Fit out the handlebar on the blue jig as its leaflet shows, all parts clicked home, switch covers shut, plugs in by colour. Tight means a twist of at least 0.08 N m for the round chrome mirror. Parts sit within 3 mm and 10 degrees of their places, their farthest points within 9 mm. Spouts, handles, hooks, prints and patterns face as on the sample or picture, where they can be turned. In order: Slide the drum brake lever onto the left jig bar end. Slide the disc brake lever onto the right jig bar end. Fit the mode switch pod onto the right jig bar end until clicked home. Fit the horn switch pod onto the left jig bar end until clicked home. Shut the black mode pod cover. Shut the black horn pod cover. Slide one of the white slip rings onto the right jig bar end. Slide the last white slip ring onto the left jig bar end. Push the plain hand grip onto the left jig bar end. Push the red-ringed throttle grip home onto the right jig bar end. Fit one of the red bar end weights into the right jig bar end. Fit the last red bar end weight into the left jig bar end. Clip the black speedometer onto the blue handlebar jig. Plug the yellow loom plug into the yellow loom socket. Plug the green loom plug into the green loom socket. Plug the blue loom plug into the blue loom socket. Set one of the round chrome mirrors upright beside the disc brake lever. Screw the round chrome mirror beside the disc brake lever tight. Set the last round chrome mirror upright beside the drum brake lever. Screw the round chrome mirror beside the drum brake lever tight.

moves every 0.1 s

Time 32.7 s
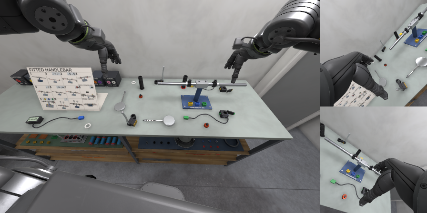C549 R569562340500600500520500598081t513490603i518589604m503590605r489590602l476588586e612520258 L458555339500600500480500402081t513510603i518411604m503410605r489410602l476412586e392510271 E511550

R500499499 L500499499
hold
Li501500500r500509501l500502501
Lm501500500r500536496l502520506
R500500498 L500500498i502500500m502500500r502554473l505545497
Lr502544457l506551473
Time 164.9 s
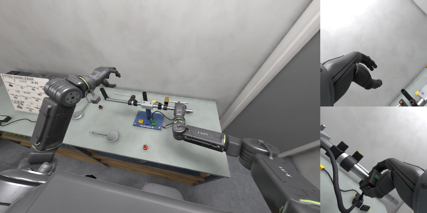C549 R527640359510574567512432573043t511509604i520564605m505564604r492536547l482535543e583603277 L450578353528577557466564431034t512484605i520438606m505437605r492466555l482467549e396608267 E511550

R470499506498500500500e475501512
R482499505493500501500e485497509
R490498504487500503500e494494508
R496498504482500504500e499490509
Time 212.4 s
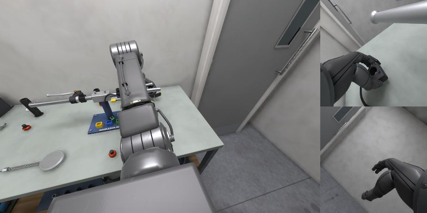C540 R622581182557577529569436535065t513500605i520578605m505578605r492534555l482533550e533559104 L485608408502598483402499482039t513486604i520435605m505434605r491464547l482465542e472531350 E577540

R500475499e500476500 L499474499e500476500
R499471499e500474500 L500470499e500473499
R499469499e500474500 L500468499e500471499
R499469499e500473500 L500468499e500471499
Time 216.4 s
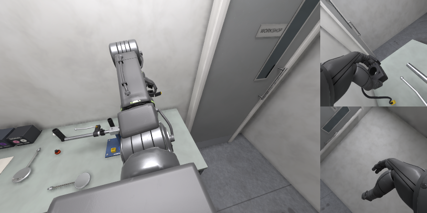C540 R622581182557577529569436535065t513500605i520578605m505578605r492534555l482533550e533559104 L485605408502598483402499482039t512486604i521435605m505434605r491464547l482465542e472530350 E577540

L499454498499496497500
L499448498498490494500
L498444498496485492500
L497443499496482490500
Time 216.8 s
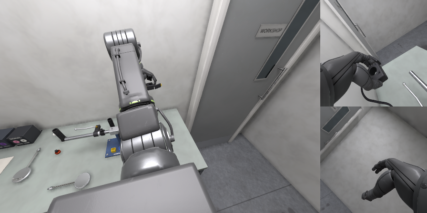C540 R622582182557577529569436535065t513500605i520578605m505578605r492534555l482533550e533559104 L485589408509598481404504473039t512486604i521435605m505434605r491464547l482465542e471522346 E577540

L497446499495481489500
L496453499495480489500
L497461498494480488500
L497470498495479488500
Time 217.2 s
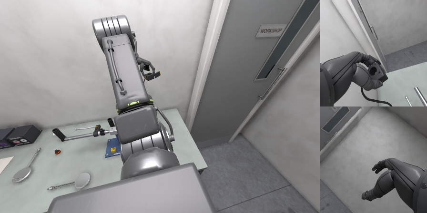C540 R622582182557577529569436535065t513500605i520578605m505578605r492534555l482533550e533559104 L485573408526594479413513452039t512486604i521435605m505434605r491464547l482465542e469515340 E577540

L497478498495479488500
L497485498495480489500
L497490498495481489500
L498494498495483491500
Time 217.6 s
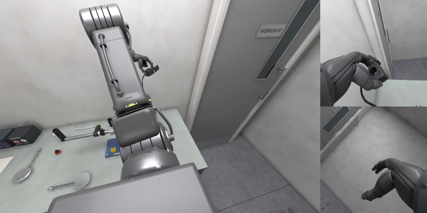C540 R622582182557577529569436535065t513500605i520578605m505578605r492534555l482533550e533559104 L485567408542589482430520432039t512486604i521435605m505434605r491464547l482465542e467510335 E577540

L498496499496486492500
hold
hold
hold
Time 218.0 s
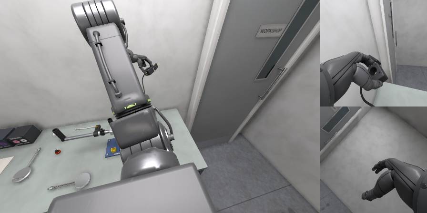C540 R622581182557577529569436535065t513500605i520578605m505578605r492534555l482533550e533559104 L485566408551585484440522423039t512486604i521435605m505434605r491464547l482465542e465508333 E577540

hold
hold
hold
hold
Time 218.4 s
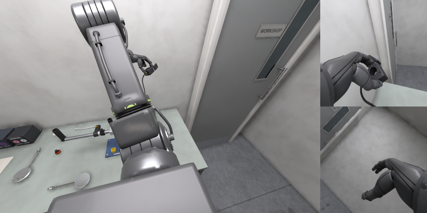C540 R622581182557577529569436535065t513500605i520578605m505578605r492534555l482533550e533559104 L485566408551585484440521423039t512486604i521435605m505434605r491464547l482465542e465508333 E577540

hold
hold
hold
hold
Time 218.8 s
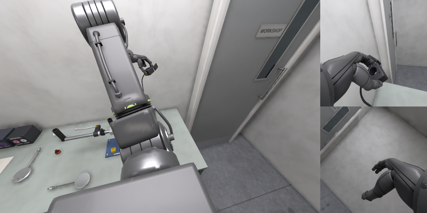C540 R622581182557577529569436535065t513500605i520578605m505578605r492534555l482533550e533559104 L485566408551585484440521423039t512486604i521435605m505434605r491464547l482465542e465508333 E577540

hold
Lt505462486i497521495
hold
hold
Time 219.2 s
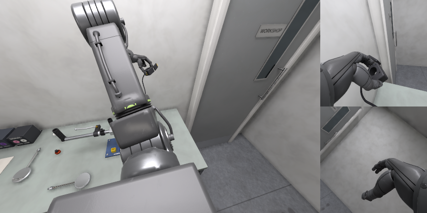C540 R622581182557577529569436535065t513500605i520578605m505578605r492534555l482533550e533559104 L485566408551585484440521423039t512486604i520435605m505434605r491464547l482465542e465508333 E577540

hold
hold
hold
hold
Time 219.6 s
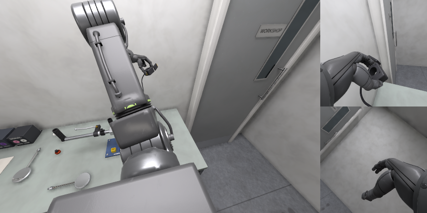C540 R622581182557577529569436535065t513500605i520578605m505578605r492534555l482533550e533559104 L485566408551585484440521423039t513486604i520435605m505434605r491464547l482465542e465508333 E577540

hold
hold
hold
hold
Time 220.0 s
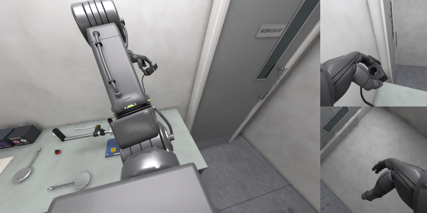C540 R622581182557577529569436535065t513500605i520578605m505578605r492534555l482533550e533559104 L485566408551585484440521423039t513486604i520435605m505434605r491464547l482465542e465508333 E577540

hold
hold
hold
hold
